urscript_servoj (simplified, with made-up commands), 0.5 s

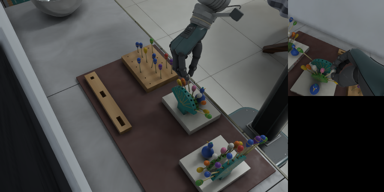R joints 95 56 -97 124 54 -59 87, 522 -75 1023, 6 32 -95, 100 -2 6, 1, tips 15 40 124, 25 59 126, 6 53 124, -10 43 56, -22 42 51. Torso joints 701. Base. Camera 905 301 1585, -32 -52 -79, -85 53 0
servoj([1.6656, 0.9759, -1.6933, 2.1699, 0.9466, -1.0298, 1.5105])
rq_move(254)
set_thumb([0.015, 0.040, 0.124])
set_index([0.025, 0.059, 0.126])
set_middle([0.006, 0.053, 0.124])
set_ring([-0.010, 0.043, 0.056])
set_little([-0.022, 0.042, 0.051])
set_torso([0.701])
set_base([0.000, 0.000, 0.0000])

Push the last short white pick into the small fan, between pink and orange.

servoj([1.6282, 1.0062, -1.7095, 2.2017, 0.8316, -0.9760, 1.5929])
rq_move(255)
set_thumb([0.017, 0.053, 0.119])
set_index([0.021, 0.045, 0.120])
set_middle([0.006, 0.052, 0.123])
set_ring([-0.011, 0.043, 0.056])
set_torso([0.703])
set_base([0.000, 0.000, -0.0001])
